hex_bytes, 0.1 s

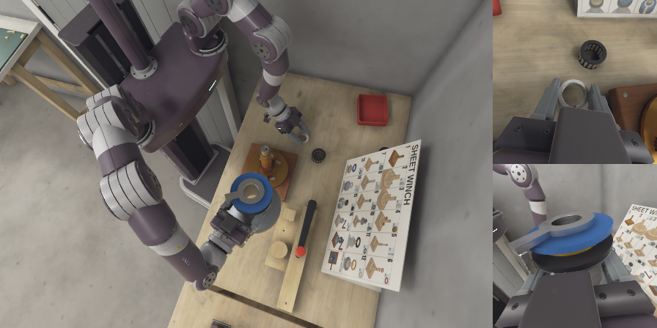R -59 714 193, 56 8 82, 83 -1 -56, 74. L 114 996 503, 58 71 -39, -56 0 -83, 48. Base. Camera 1033, -10 92 37, 99 11 0

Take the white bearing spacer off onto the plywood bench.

8008008008008008004F87DB80C82380080080098C800800800
